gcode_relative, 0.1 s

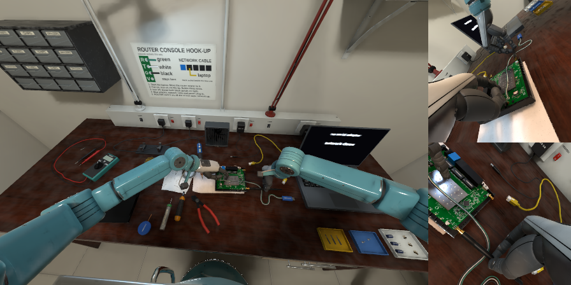R 445 -198 769, -39 -2 -92, 92 0 -39, 0, tips 15 40 124, 16 55 125, 7 44 68. L 481 27 765, 5 -14 -99, -36 92 -15, 0, tips 33 -78 95, 29 -110 121, 5 -40 64. Base. Head 3 47. Camera 155 5 1343, 69 4 -73, 6 -100 0

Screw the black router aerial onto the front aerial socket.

T1 G91 G1 X0.6 Y0.4 Z0.3 A-0.2 B7.6 C0.0 S0.0
T1 M100 (middle) 0.0 0.1 -1.4
